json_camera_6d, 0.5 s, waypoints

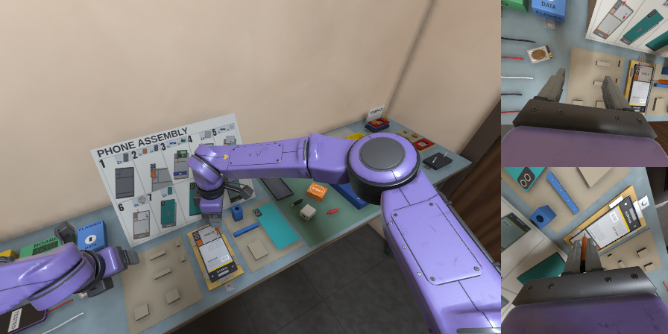R -95 149 667, 0 75 66, 2 66 -75, 11. L -309 231 555, -8 33 94, 89 -40 22, 70. Base. Camera 1450, 0 -75 -66
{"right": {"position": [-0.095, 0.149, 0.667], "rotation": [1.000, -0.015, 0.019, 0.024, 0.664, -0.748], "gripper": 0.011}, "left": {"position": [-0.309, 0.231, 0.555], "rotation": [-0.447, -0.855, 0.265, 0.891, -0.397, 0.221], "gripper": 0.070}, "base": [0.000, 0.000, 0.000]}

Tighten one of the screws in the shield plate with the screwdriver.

{"right": {"position": [-0.097, 0.147, 0.668], "rotation": [0.321, -0.633, 0.705, 0.947, 0.216, -0.238], "gripper": 0.000}, "left": {"position": [-0.309, 0.231, 0.555], "rotation": [-0.448, -0.853, 0.266, 0.890, -0.399, 0.220], "gripper": 0.070}, "base": [0.000, 0.000, 0.000]}
